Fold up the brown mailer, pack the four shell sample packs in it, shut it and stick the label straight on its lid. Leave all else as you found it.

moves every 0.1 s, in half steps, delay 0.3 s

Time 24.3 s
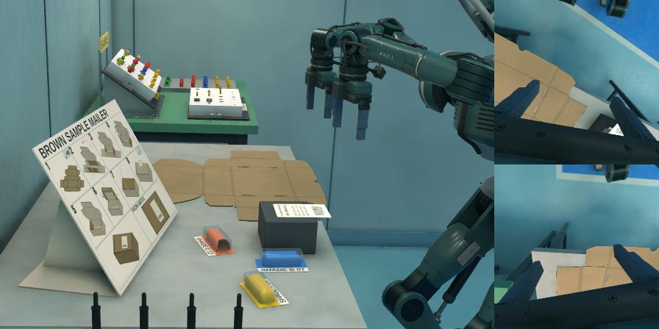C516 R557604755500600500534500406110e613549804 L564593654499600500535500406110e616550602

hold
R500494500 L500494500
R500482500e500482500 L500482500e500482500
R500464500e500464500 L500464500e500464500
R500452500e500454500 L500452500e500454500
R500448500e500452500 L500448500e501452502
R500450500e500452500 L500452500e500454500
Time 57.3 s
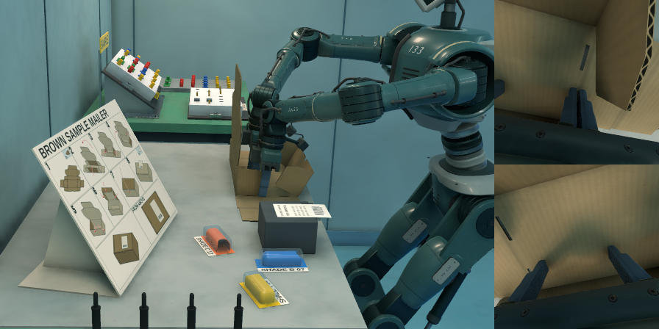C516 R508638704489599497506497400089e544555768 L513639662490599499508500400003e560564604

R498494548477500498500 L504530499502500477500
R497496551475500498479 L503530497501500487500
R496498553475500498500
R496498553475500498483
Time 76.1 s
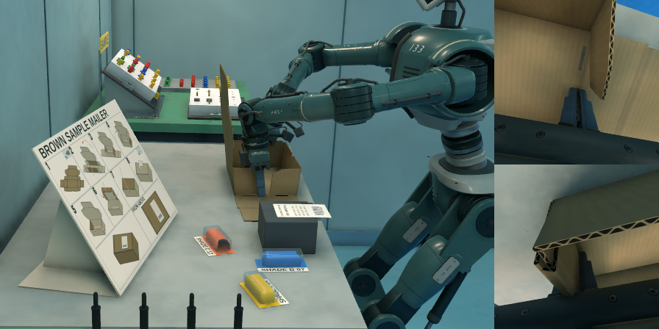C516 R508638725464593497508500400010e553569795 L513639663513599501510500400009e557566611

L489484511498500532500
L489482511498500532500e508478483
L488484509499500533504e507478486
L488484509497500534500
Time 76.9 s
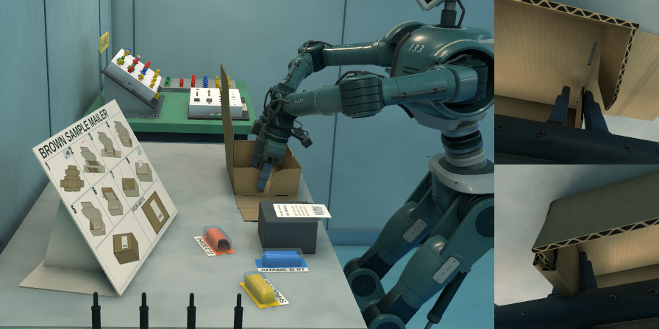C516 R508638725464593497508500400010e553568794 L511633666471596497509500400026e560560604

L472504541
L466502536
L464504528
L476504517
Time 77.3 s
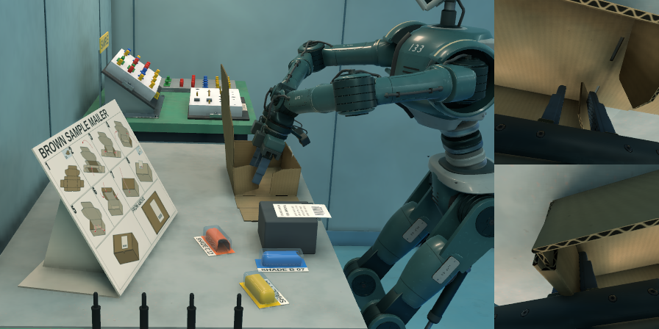C516 R508638725464593497508500400010e553568794 L507632673464593497509500400034e558561608

hold
hold
L496504499
R499536498499500504490 L498500499500500500487
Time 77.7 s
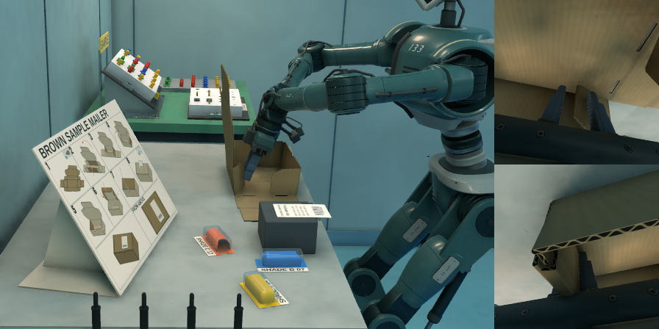C516 R508638725464593497508500400010e553568794 L502632678465593497509500400034e554562615

L507478494505500497500e505482486
R499534498 L516456490511498495478
R499522498 L523444484513498494500
R499512498 L530446480513498494494
R499510498492502502500 L535446470513498501500
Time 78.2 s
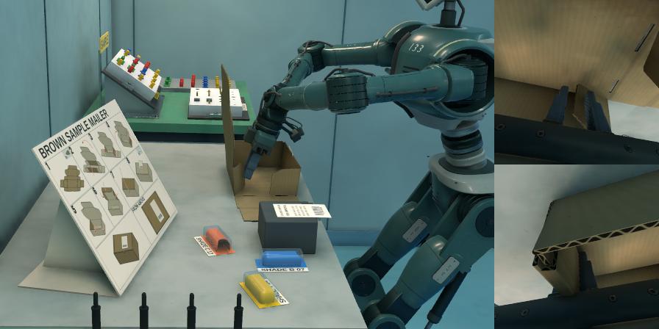C516 R508638725464593497508500400009e553568794 L503630678465594498509502400022e555560614

R499508498486502502500 L544448457510498508500
R499510498484502502500 L553454444511498511500
R499510498484500502500 L558462437512500513500
R499510498482500501500 L562480432514502513500e594496411
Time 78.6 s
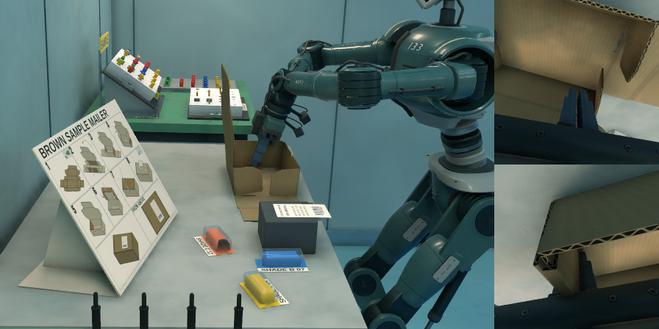C516 R508638725464593496508499400009e554568795 L510617673467594507511511401004e561555603

R499508498484502500500 L562496430517504510500
R499508498490502503500 L562512430520508507500
Re505500505 L561520426522510506500
R501508498497502503500 L561524426523510508500
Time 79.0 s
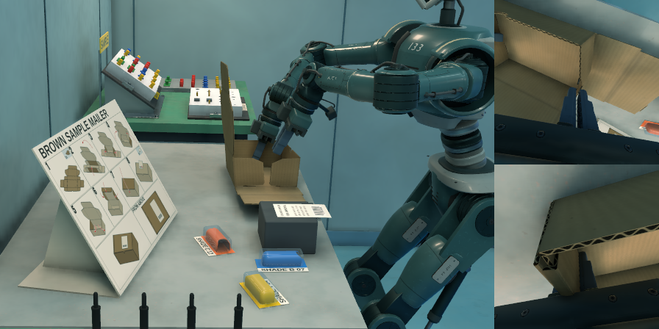C516 R508638725465593485508487401009e557570800 L522609660457589516509522403004e577553584

L558526431521508509500
L547538442513504511500
L531548454508498514500
L513554472500492516500
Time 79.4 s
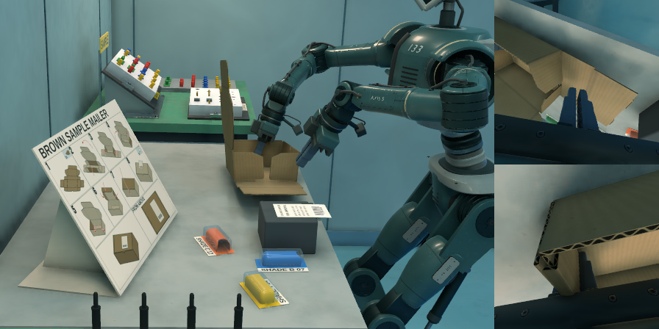C516 R508638725465592482508483402009e558570801 L536612644453582533501537407004e608557568

L500556485496488518500
L493556496492488517500
L482552496488484516500
L470542496485480514500
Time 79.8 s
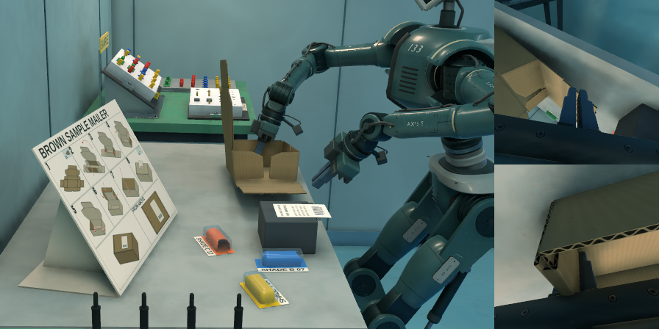C516 R508638725465592482508483402009e558570801 L543622634445575537497543410004e627558566

L455526495482478511500
L453512494481480507500
L472502497488488503500
L491500498
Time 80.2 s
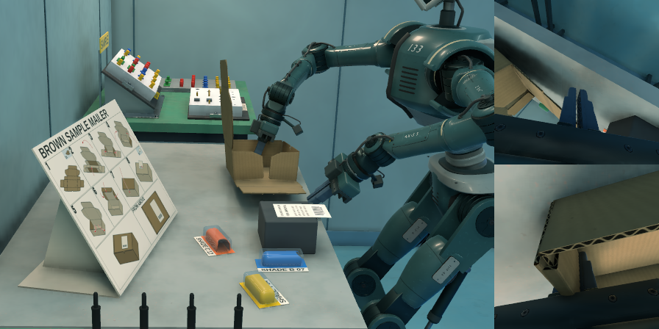C516 R508638725466592482507483402009e558570801 L540633633433570524503535406004e619562566

hold
hold
hold
hold
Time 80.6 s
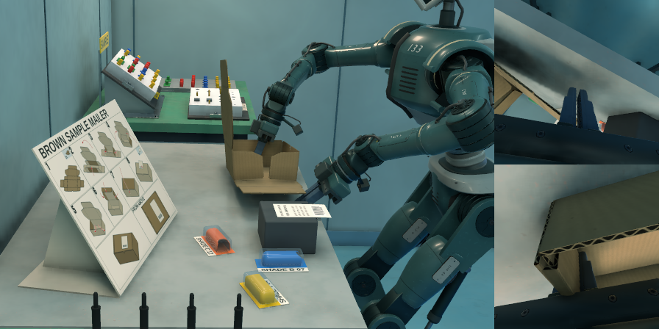C516 R508638725465592482508483402009e558570801 L534634632429569512511527404004e609565568

L502500499
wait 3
R499514498505500503500 L496486524511500501500
R499518498512500505500 L492470548519500501500e479498506
R499522498514500505500 L489460553517500502500e472492505
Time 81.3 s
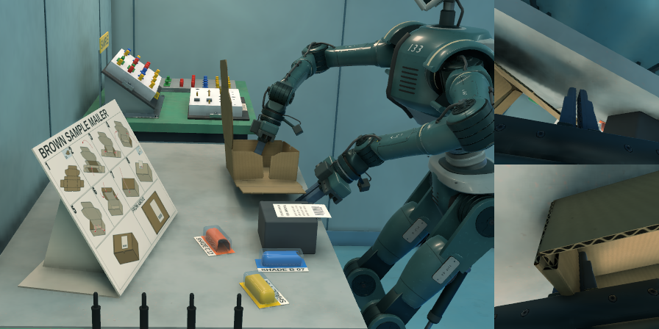C516 R508638725466592482507483402009e558570801 L534634632429569512511527404004e610565568

R499526498516500504500 L488456547511500501500
R501532498518500506500 L489454544509500502500
R501534498516500504500 L489454544508502500500
R502536499512500505500 L488454540505502497500
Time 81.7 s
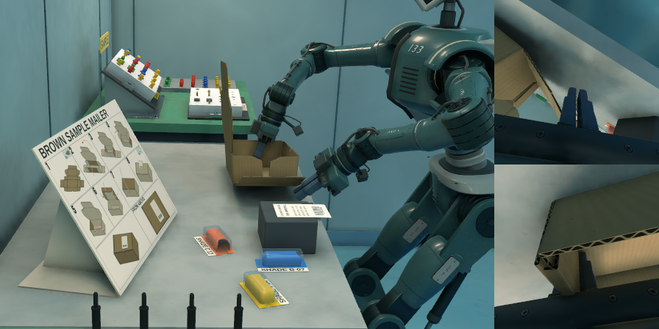C516 R508638725465593488507489401009e556570799 L533628640428567518510537408004e606564569

L488454539502504493500
L485452537499504490500
L485454535499504490505
L483466538496506486500
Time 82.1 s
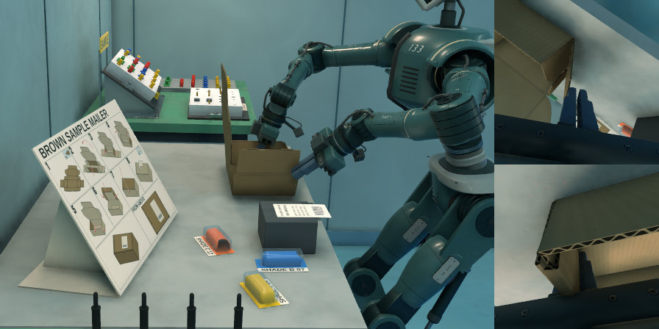C516 R508638725464593497507499400009e554569795 L531618649428566522510542410004e600563571

L479478539491508482516
L475494538486508479500e432464541
L474508534484508477517e432468549
Re501514498 L476518525484506479500
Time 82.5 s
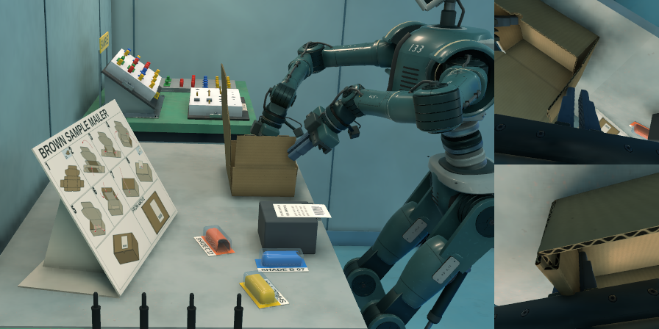C516 R508638725464593497507500400009e553569794 L529609657435572524510540409008e591558575

L479522514487504483519
L479526506488502487500
L480532503488502487519
L479534499489502489500
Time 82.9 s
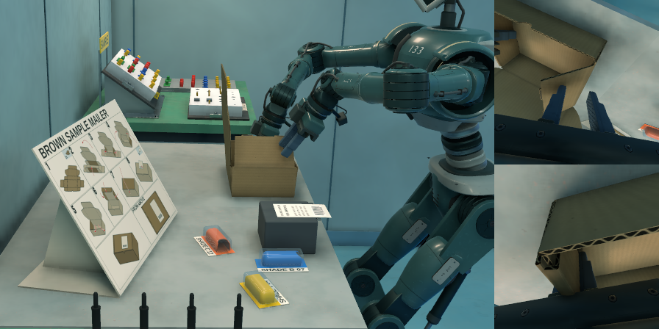C516 R508638725464593498507500400009e553569794 L524609664449584519510528404034e577552584

L477536498489502490507
L469540502485500492500
L465544507481500493488
L471554508480500495500
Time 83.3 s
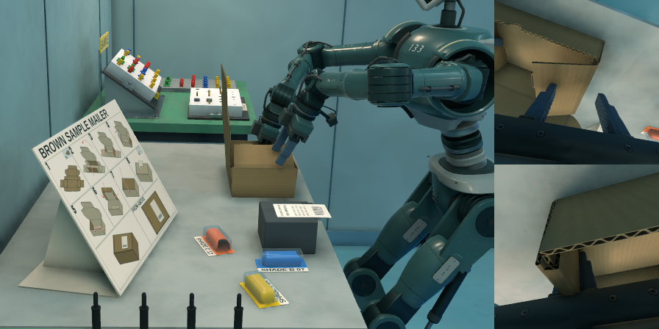C516 R508638725464593498507500400009e553569794 L521614665457589513510519402062e571551590

L482558503483498498476
L489556497487498499500
L492546492494500500480
L494532491
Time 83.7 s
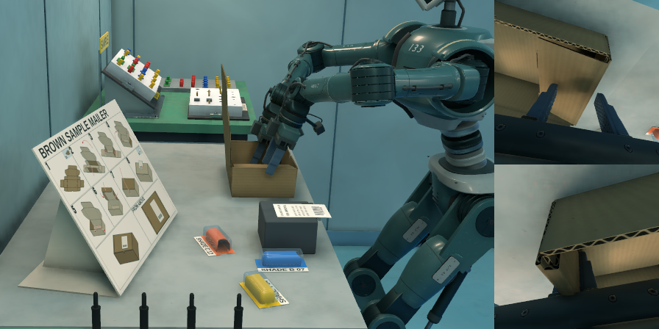C516 R508638725464593498507500400009e553569794 L515623667462593502510506401054e563554598

L492518494499500498490
L490508492499500498490
L489504489500500500490
L491502490498498501490
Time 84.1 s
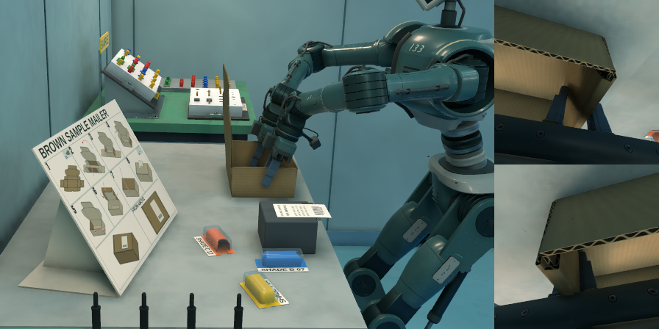C516 R508638725464593498507501400009e553569794 L514631664462593496511500401026e562558601

L492500492496498499490
L492500494496498499490
L493502496496498499491
L493504498496498501492
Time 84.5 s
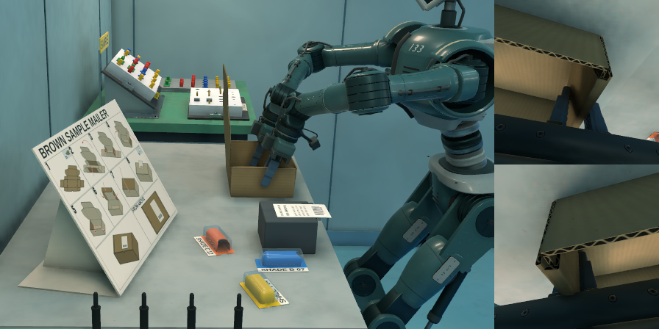C516 R508638725464593498506500400009e553569794 L513631663462593498510502401019e563558599

L493504498496498501493
L494504502498498499495
L494504502499498498495
hold
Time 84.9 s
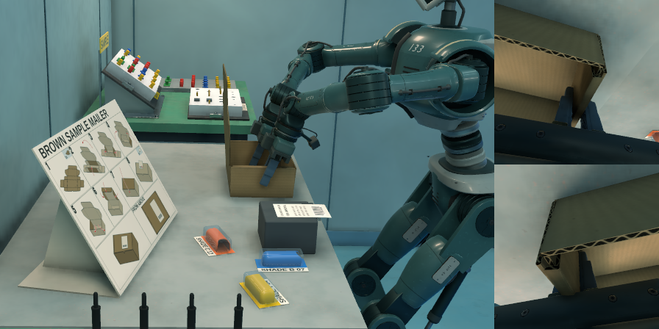C516 R507638725464593498506501400009e553569794 L513630662462593497510501401010e563557599

L495506503500496500508
L495520503
L495536503
L495546503502498499508e494518510
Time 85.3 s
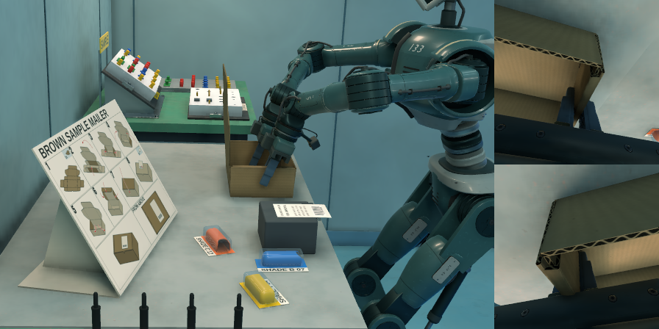C516 R507638725464593498506501400009e553569794 L513630662463593496510500400009e563557600

L497550503501500498508e494518510
L499538502e496514507
L499534504502500499508
L499532504500498500500
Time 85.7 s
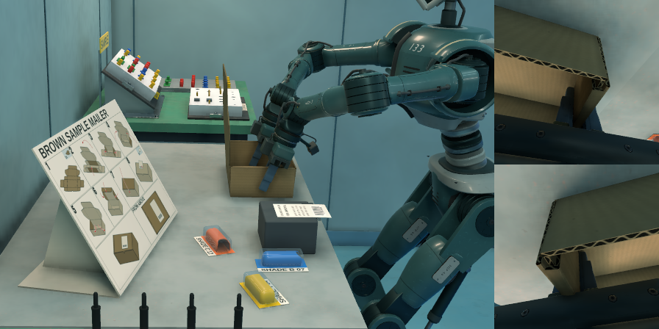C516 R507638725464593498506501400009e553569794 L513635662462593496511500401010e562559600

L499536504
L499536502
hold
hold
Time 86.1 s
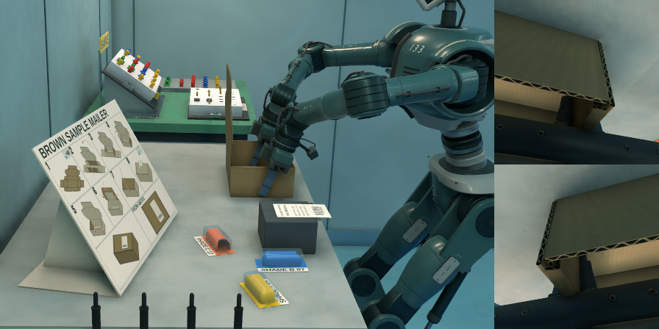C516 R507638725464593498506501400009e553569794 L513637662463593496511500401010e562560601

hold
R502522499 L497520503
R502510499499498502513 L497508503501500502512
R502506499 L497504503
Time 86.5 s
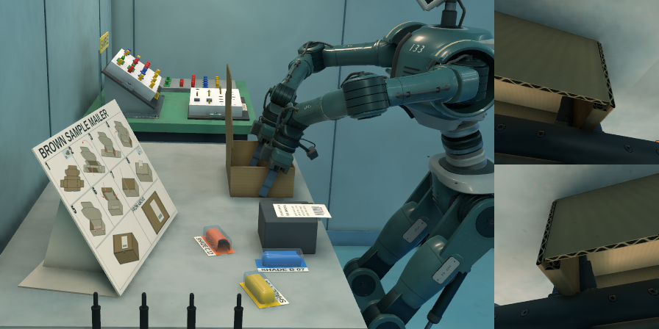C516 R507638725464593498506500400009e553569794 L513638662464593496511500401010e562560601

hold
hold
R502504499501498502506 L499500502500498500508
R502476499500500494500 L498462501499498490500
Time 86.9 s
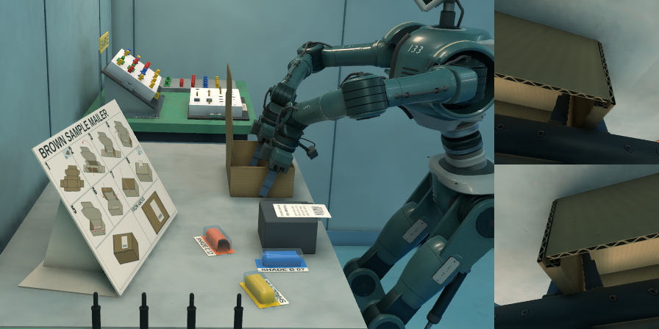C516 R507638725464593498507500400022e553569794 L513637662464593496510500401022e562560601

R500442500502500485506 L498420499501500481506
R500420500501500481500e493454496 L498402494502500477500e503446497
R500416500501500479506e492452492 L500408484502500477504e505450497
R498418501503500479500e490456486 L501426467501500479500
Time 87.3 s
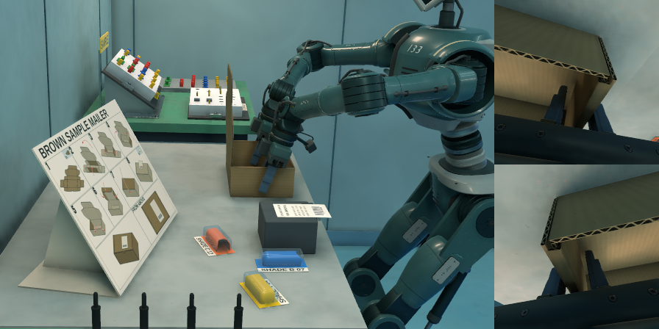C516 R507634725467594498507500400032e553568794 L512632663469595496511500401034e562559601

R500426500503500481500 L504444445500500484500
R502454499501500487500 L506466422501500489500
L508482405500500494500
L508492397501500496500
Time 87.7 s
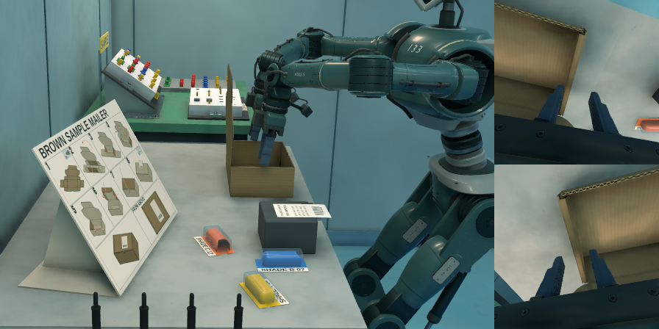C516 R508615725482598499508500400040e551558793 L513613657485599498511499401040e564549599

L507494395501500496503e554502448
L506496391e557498452
L506494391499500498500
L509494394499500496500
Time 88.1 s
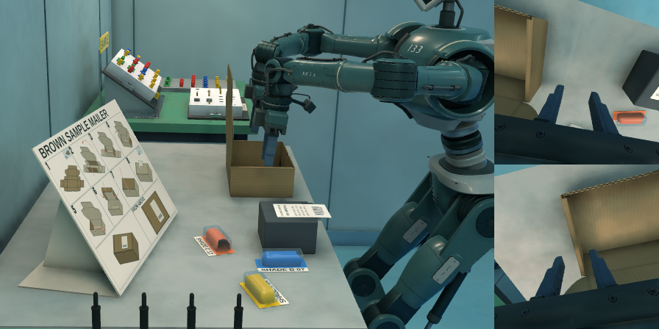C516 R508612725486599499508500400040e551556792 L515609637489599499511500401040e573548588

R500500500 L509496394499500496500
L507502395499500496500
L507508395501500496500
L509516396501500496503e533508483
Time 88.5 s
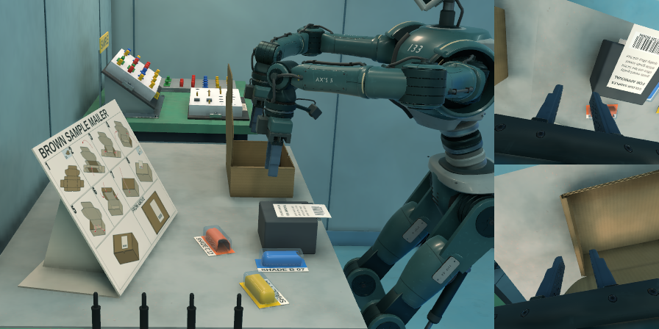C516 R508612725486599499507500400040e551556792 L517608613492600499511500401043e585549578

L511524400499500496500e526506487
L511534400499500496500e516508491
L511542402500500494500
L510542404500500494500
